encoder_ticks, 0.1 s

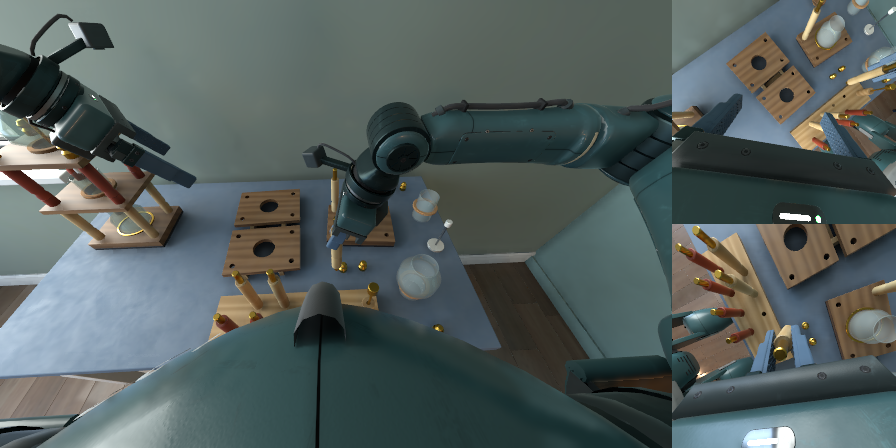R joints 93 34 -90 124 89 -71 13, 352 -15 203, 7 33 -94, 98 -21 0, 21. L joints 79 71 -54 118 100 -84 -1, 429 246 320, 32 -38 -87, -76 -65 0, 110. Torso joints 329. Base. Head -3 50. Camera 106 -4 532, 64 -3 -77, -5 -100 0
3103,2431,1026,3455,3059,1243,2191,21,2948,2854,1436,3395,3190,1088,2035,110,329,0,0,2048,2015,2617

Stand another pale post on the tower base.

3094,2413,1014,3354,3034,1250,2206,17,2944,2856,1435,3397,3188,1092,2034,110,331,0,0,2048,2015,2617
